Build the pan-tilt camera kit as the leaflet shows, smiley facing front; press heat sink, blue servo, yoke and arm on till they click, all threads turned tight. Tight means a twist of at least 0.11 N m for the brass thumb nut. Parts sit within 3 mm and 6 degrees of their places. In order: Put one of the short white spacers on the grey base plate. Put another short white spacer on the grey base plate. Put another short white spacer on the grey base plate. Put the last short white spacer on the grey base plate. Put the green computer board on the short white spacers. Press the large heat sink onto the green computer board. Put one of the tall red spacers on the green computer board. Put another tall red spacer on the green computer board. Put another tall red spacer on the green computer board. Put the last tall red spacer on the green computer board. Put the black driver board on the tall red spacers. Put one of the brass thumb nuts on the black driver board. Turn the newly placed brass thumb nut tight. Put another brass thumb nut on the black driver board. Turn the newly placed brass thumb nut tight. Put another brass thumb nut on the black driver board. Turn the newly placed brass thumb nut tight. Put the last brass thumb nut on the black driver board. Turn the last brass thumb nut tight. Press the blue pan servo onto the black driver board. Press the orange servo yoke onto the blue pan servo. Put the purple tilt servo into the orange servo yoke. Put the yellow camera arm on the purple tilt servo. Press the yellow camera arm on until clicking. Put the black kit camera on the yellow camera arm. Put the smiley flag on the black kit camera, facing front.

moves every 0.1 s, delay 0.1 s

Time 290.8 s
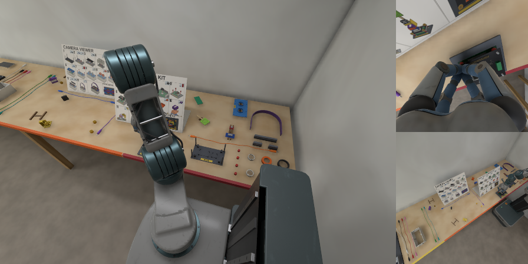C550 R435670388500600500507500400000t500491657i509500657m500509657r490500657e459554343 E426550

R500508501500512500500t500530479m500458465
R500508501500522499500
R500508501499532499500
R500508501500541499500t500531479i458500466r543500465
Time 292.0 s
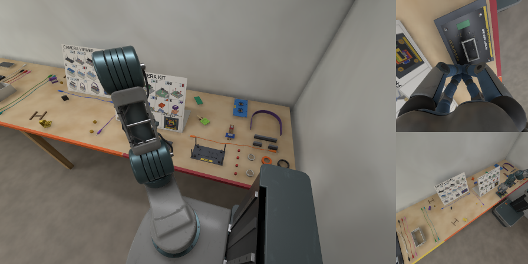C550 R435670388500600500400500502000t500491658i509500658m500508658r490500658e453554341 E426550

R501509501499555500500
R502509501499555499500
R502508501499555499500
R502508501499555499500
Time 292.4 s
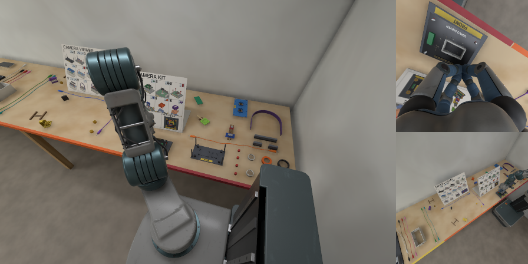C550 R434670388499600500422499563000t500491658i509500658m500508658r490500658e451554340 E426550

R502508501500554500500
R502508500500554500500
R502508500499555500500
R502508500499555499500
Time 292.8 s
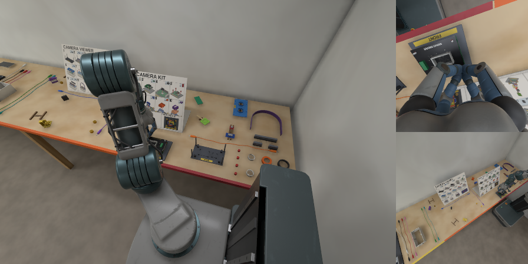C550 R434670388499600501487499599000t500491658i509500658m500508658r491500658e448554338 E426550

R502508500499555499500
R502508500499555499500
R502508500500554500500
R502508499500554500500
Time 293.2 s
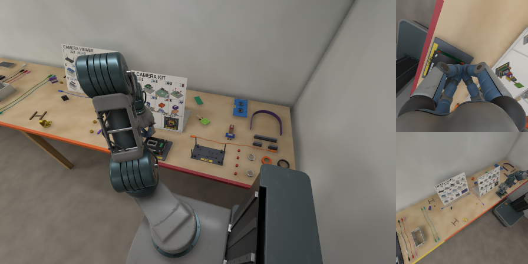C550 R434670388500600500567500574000t500491658i509500658m500508658r491500658e446555337 E426550

R502508499500555500500
R501508500499555499500
R501508499499555499500
R501508499499555500500
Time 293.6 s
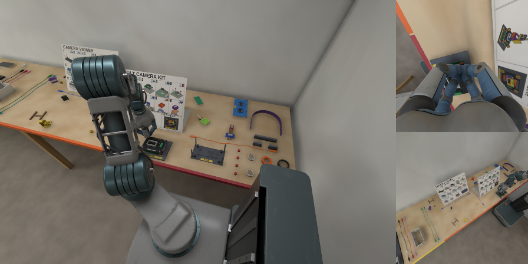C550 R435670388500600500599500516000t500491658i509500658m500508658r491500658e444556336 E426550

R501508499500554500500
R501508499500554499500
R501508500499555499500
R501508500499547500500
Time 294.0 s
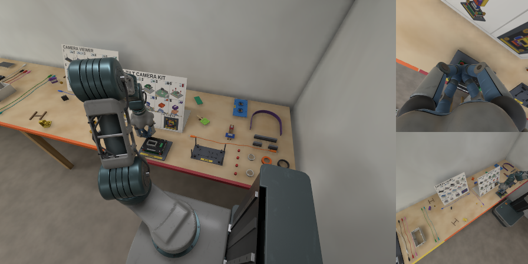C550 R435670388500600500577500436000t500491658i509500658m500508658r491500658e442557335 E426550

R501508500500527500500
hold
R500508500500503500500
R500501501500500500500
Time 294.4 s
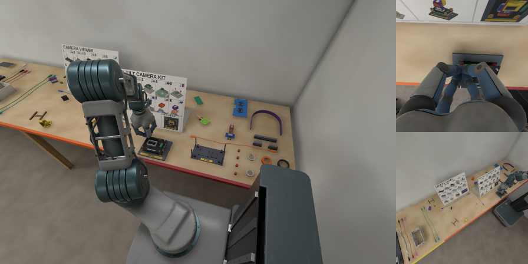C550 R435670388500600500553500415000t500491658i509500658m500508658r491500658e442557335 E426550

hold
hold
R500501501
hold
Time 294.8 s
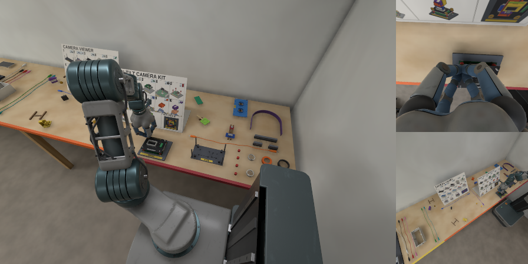C550 R435670388500600500554500416000t500491658i509500658m500509658r491500658e442557334 E426550

hold
R500499501t500524483i465500471m500464471r536500471
R500496501t500503494i489500489m500489489r511500489
R500493500t500480499i518500498m500518498r483500498
R500490499t500473501i526500500m500527500r474500500
R500486498
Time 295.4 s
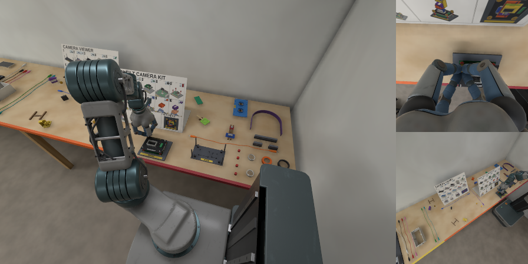C551 R435667388500600500553501415025t500476657i521500656m500520656r479500656e443556332 E426550

R500481499t500488501
R500484500
R500492501
hold
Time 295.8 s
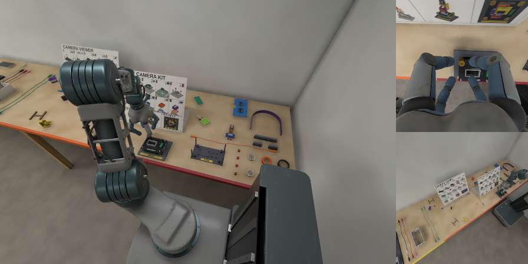C550 R435661388499600500553501415052t500464658i535500657m500535658r465500657e443554329 E426550

hold
hold
R488500501500494500500
R475499502500487500500
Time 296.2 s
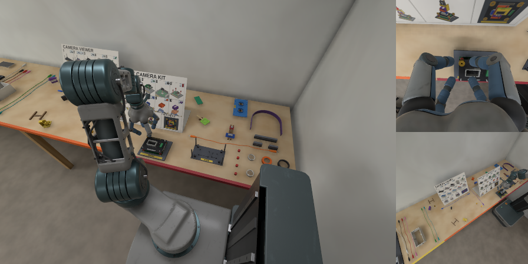C551 R435661388500600500554500416053t500464658i536500657m500536658r464500657e443554329 E426550

R461498503500480500500
R453497504500476500500
R448497505500473500500
R445497505500472500500
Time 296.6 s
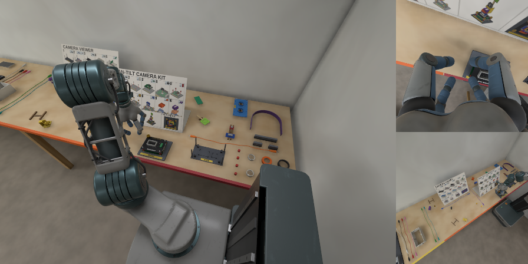C551 R415660390500600500580500440053t500464658i536500657m500536658r464500657e435557332 E426550

R445496505500472500500
R446496506500473500500
R449497506501474501500
R454498505501476501500
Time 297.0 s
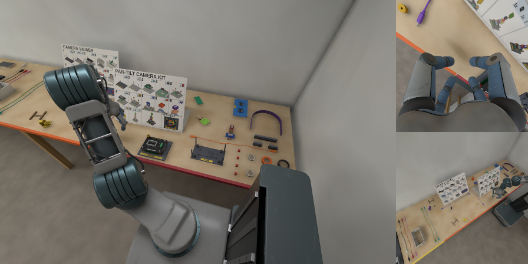C551 R395659392501600500596499471053t500464658i536500657m500536658r464500657e427561335 E426550

R462498503500480501500
R470498502500485500500
R483499502500492500500
R494500501500497501500
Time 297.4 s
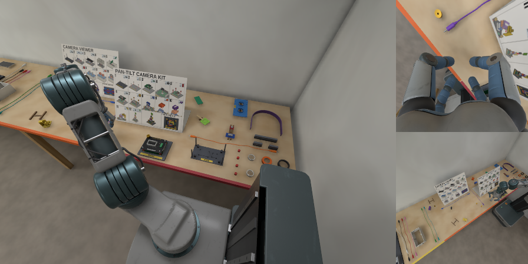C551 R380658393501600500600499497053t500464658i536500657m500536658r464500657e419567338 E426550

R500500500
hold
hold
B504500500
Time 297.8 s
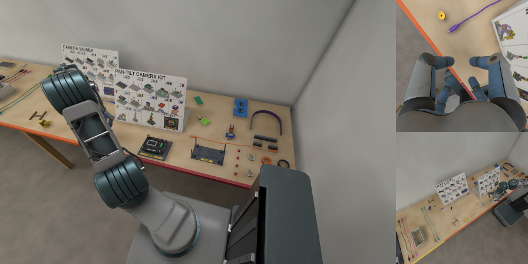C551 R379658393500600500600500498053t500464658i536500657m500536658r464500657e419568338 E426550

B516500500
B532500501
R497502501500500499500 B544500501
B549500501
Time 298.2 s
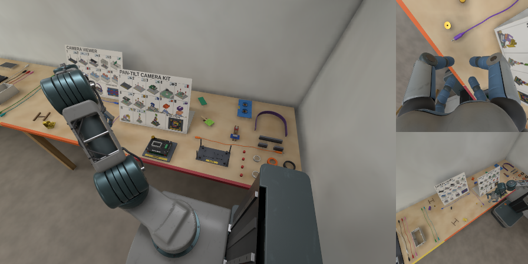C551 R379658393499600500600501498053t500464658i536500657m500536658r464500657e421568338 E426550

B546500501
B536500500
B520500500
hold
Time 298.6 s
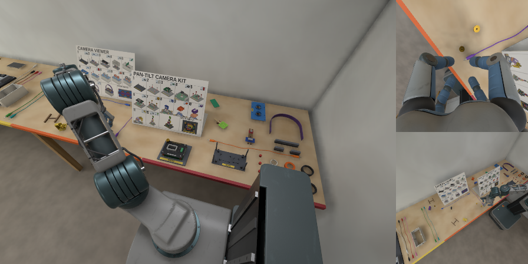C551 R380658393501600500600499498053t500464658i536500657m500536658r464500657e420568338 E426550

hold
hold
hold
hold
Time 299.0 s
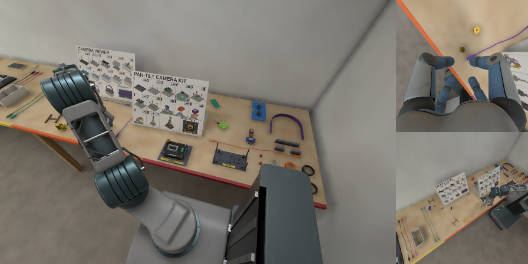C551 R379658393500600500600500498053t500464658i536500657m500536658r464500657e419568338 E426550

hold
hold
hold
R499506501500507500500t500512500i488500500m500488500r512500500
R498512503500515500500t500509497i488500496m500487496r513500496
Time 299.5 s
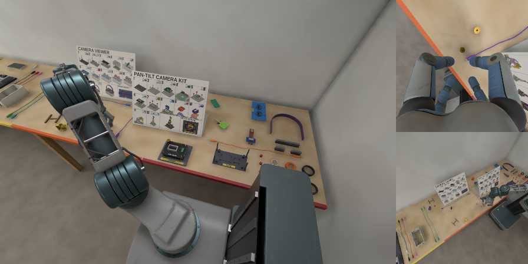C551 R379658393500600500600500498053t500464658i536500657m500536658r464500657e419568338 E426550

R497515504500518500500t500504500i497500500m500496500r504500500
R497514504500518500500t500504500i496500500m500496500r504500500
R497514503500518500500t500502502i499500502r501500502
R497514503501519500500t500504501i497500501r503500501
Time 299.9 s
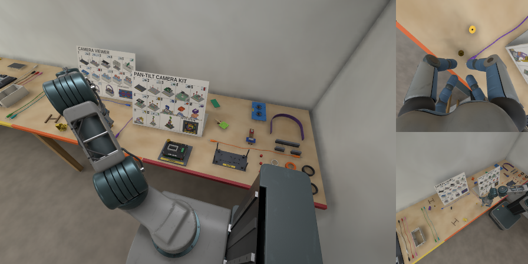C551 R378664395500600499596500472034t500473657i527500657m500526657r474500657e416572341 E426550

R497514503501519500500t500507497i490500496m500489496r511500496
R497515503500518500500t500519491i473500486m500473486r527500486
R497515504500517500500t500499500i500500501m500501501r499500501
R497517504500515500500i508500504r491500504
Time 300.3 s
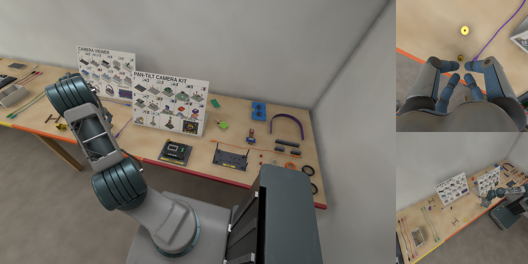C551 R377670396500600500585500447006t500486653i511500651m500511651r489500651e414576343 E426550

R496522503500510500500
R496526503
R498524502
R500517501
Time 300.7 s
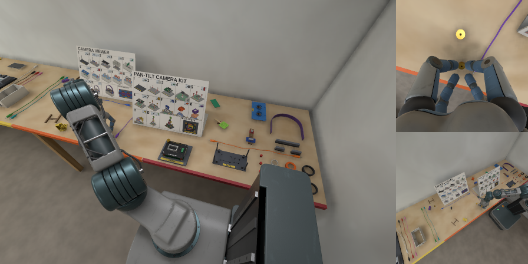C551 R376678397501600499578499437028t500476657i523500657m500523657r477500657e412581345 E426550

R500508500
R500503500
hold
hold
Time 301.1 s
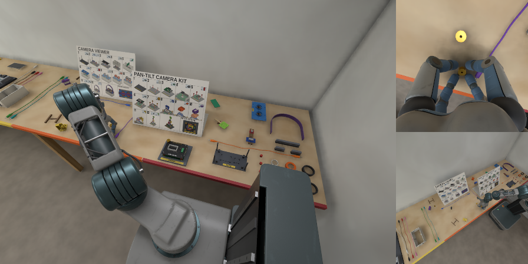C551 R375683398500600500578500438028t500476657i524500657m500523657r476500657e412583346 E426550

Rt500510500i495500500m500495500r505500500
R500500500501500501500
Rt500505500m500495500r505500500
Rt500503500i495500500m500495500r505500500
Rt500501500i495500500m500499500r505500500
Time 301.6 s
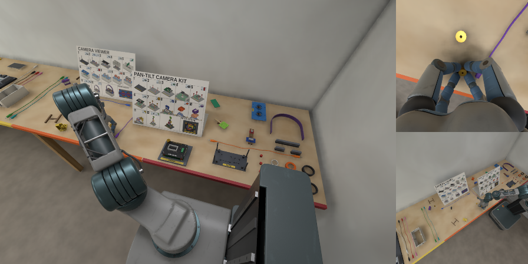C550 R375683398499600501578501438017t500484658i519500657m500519658r481500657e412583346 E426550

R500500500t500502499i498500499m500497499r502500499
Rt500505497i495500496m500493496r506500496
Rt500506496i493500495m500490495r508500495
Rt500506497r507500496
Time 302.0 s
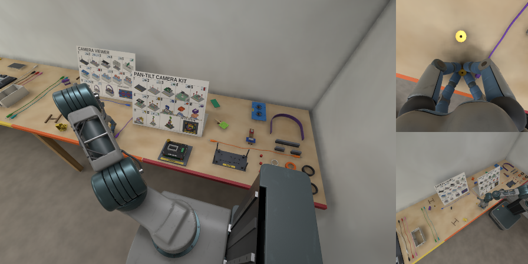C551 R375683398499600500578501438015t500484657i517500657m500518658r483500657e412583346 E426550

Rm500492496
Rt500505498
hold
hold
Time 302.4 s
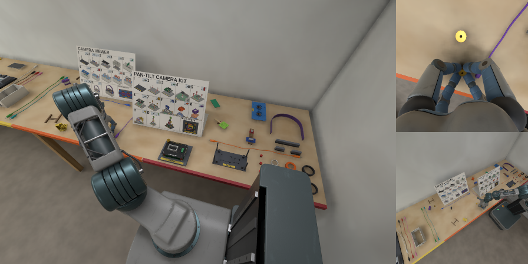C551 R375683398499600500578501438013t500485657i517500656m500517657r484500656e412583346 E426550

R500488500
R501474500500499500500
R505461498500495500500
R511455497500490500500
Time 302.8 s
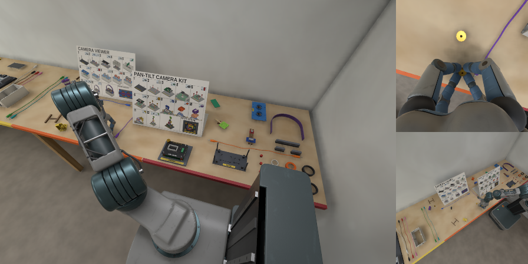C551 R376676398499600501579501439013t500485657i517500656m500517657r484500656e414578343 E426550

R523457495500485499500
R536464493500481499500
R546476491499478500500
R551487490499477500500
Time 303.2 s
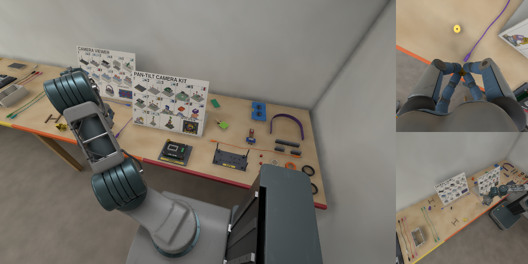C551 R387660395499600501591501459013t500485657i517500656m500517657r484500656e423565337 E426550

R554496489499477499500
R554499488499477499500
R554499488499478499500
R554499489500478500500
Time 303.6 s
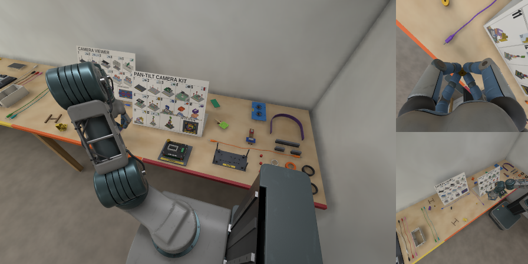C551 R409658390499600500600501491013t500485657i517500656m500517657r484500656e435556331 E426550

R554500489500478500500i494500498m500492496
R554500489499477499500
R554500489499477499500
R554500489500478499500
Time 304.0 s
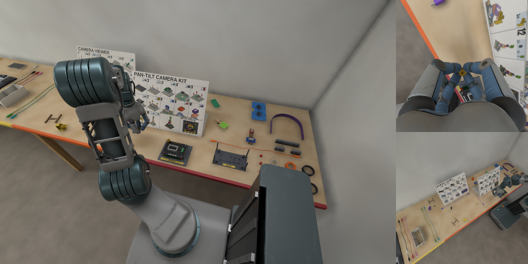C551 R432657386499600500597500523013t500485657i517500657m500517657r484500656e445552326 E426550

R555499488500478499500
R554499488499477500500
R554500489499477500500
R554500489499477499500
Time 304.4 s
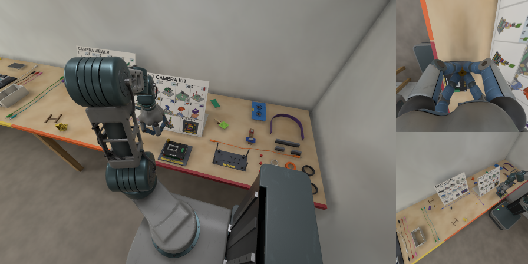C551 R455657380499600500585501553013t500485657i517500657m500517657r484500656e455549322 E426550

R553501489500478499500
R551503489500478500500
R545509491499480500500i494499497r505499497
R536515493499483499500
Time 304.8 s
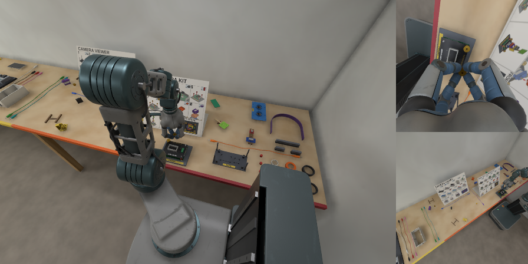C551 R477658376499600500564500577013t500485657i517500657m500517657r484500656e463548322 E426550

R521519496500486499500
R508520498500490499500
R501513500500494500500
R499505500500498500500
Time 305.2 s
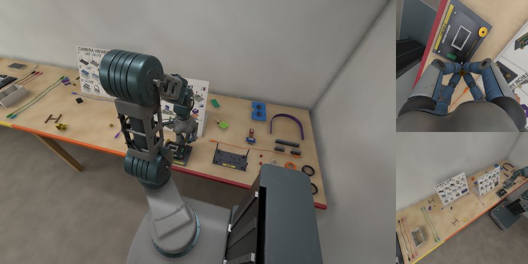C551 R484666374500600500549500587013t500485657i517500656m500517657r484500656e468549328 E426550

hold
hold
Ri494499497r505499498
hold
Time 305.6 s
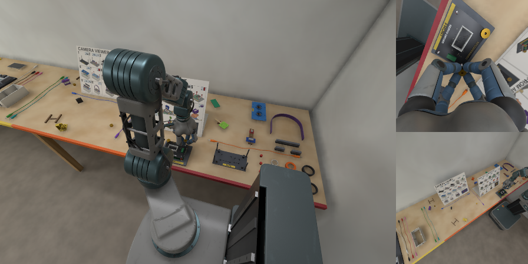C551 R484667374500600500548500588013t500485657i517500656m500517657r484500656e468549328 E426550

hold
R500501500
R500503499
R500504499
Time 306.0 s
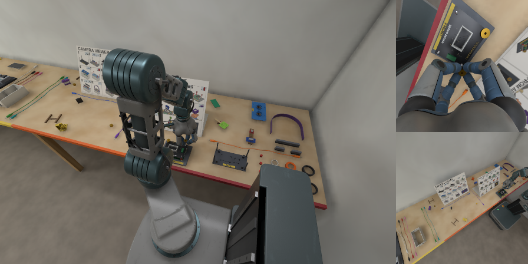C551 R484667374500600500548500588013t500485657i516500656m500517657r483500656e468549328 E426550

R500504499501501500500
R500505499e496502502
R499505499t500506497i494499497r505499498
R499505499i494499497r505499498
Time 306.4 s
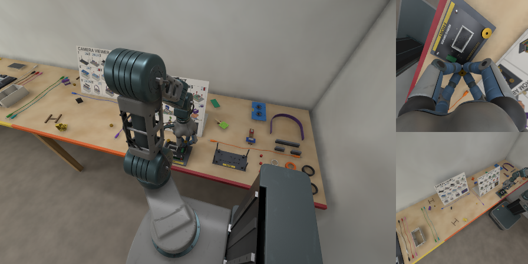C551 R484669374500600500549500587013t500485657i516500656m500517657r483500656e467550329 E426550

R500504500i494499497m500491496r505499498
R500504500i495499498r505499498
R499504500i495499498r506499498
R500504500i495499498r506499498
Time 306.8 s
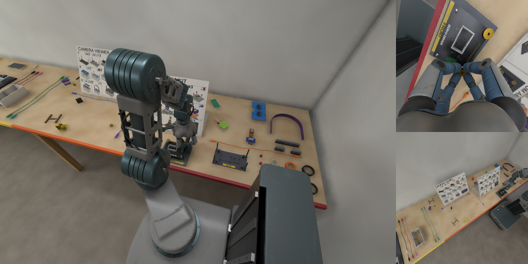C551 R484671374500600501549500587013t500485657i516500656m500518657r483500656e467550330 E426550

R500503500i494499497r505499498
R500503500i494499497r505499498
R500504500i494499497r505499498
R500504500t500505498i494499497r505499498
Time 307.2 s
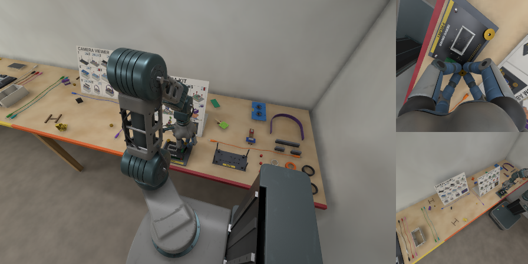C551 R484672374500600500549500587013t500486656i517500656m500518657r484500657e468551332 E426550

R500499500i494499497r505499497
Ri494499497r505499497
R500500500i494499497r505499497
Ri494499498r505499498
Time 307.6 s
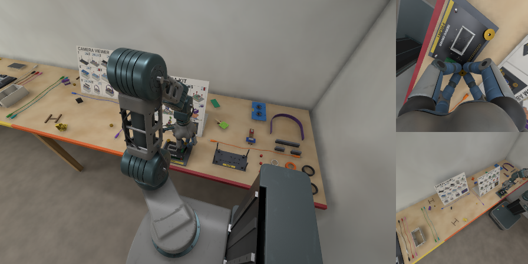C551 R484672374500600500549500587013t500486657i517500656m500518657r484500656e468551331 E426550

Ri494499497r505499498
hold
Rt500503499i497499499m500495498r503499499
Rt500501500i499500500m500499500r501500500
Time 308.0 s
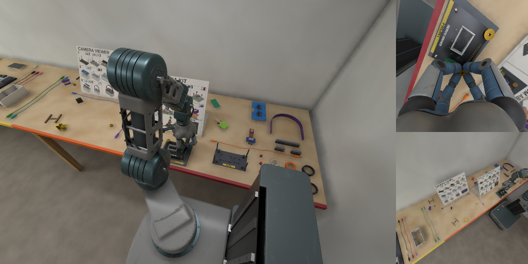C551 R484672374500600500549500587013t500486657i517500656m500518657r484500657e468551331 E426550

Rt500498500i502500500m500502500r498500500
Rt500496500i504500500m500504500r496500500
Rt500495500i504500500m500504500r496500500
Ri503500500m500503500r498500500
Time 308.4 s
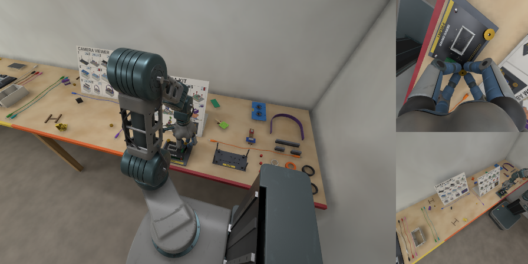C551 R484672374500600501549500587017t500484656i519500657m500521657r481500657e468551331 E426550

R500500499t500495501i501500500m500501500
hold
Rt500495502
Rt500495502
